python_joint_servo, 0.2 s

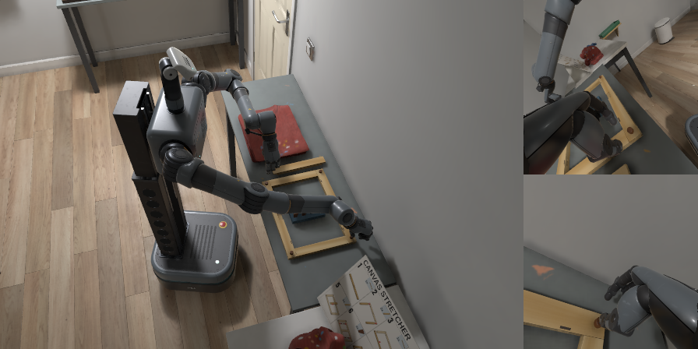R joints 75 35 -98 46 84 -30 33, 790 -230 49, -1 0 -100, 100 7 -1, 13, tips 18 26 124, 25 67 125, 6 44 75, -13 40 66. L joints 23 56 -45 138 56 -63 -1, 398 47 105, 1 -1 -100, -32 95 -1, 15, tips 17 -25 124, 25 -68 125, 6 -44 75, -13 -40 67. Torso joints 661. Base. Camera 429 -1116 1575, -3 61 -79, 100 7 2
right.servo_j([1.317, 0.611, -1.715, 0.795, 1.474, -0.530, 0.582])
right.gripper.move(0.013)
right.move_thumb(0.018, 0.026, 0.124)
right.move_index(0.025, 0.067, 0.125)
right.move_middle(0.006, 0.044, 0.075)
right.move_ring(-0.013, 0.040, 0.066)
left.servo_j([0.399, 0.981, -0.784, 2.415, 0.985, -1.098, -0.011])
left.gripper.move(0.015)
left.move_thumb(0.017, -0.025, 0.124)
left.move_index(0.025, -0.068, 0.125)
left.move_middle(0.006, -0.044, 0.075)
left.move_ring(-0.013, -0.040, 0.067)
torso.move(0.661)
base.move(0.000, 0.000, 0.000)

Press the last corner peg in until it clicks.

right.servo_j([1.298, 0.572, -1.709, 0.736, 1.486, -0.518, 0.556])
right.gripper.move(0.010)
right.move_thumb(0.017, 0.029, 0.124)
right.move_index(0.026, 0.067, 0.125)
left.servo_j([0.407, 0.975, -0.785, 2.403, 0.992, -1.100, -0.014])
left.move_thumb(0.018, -0.024, 0.124)
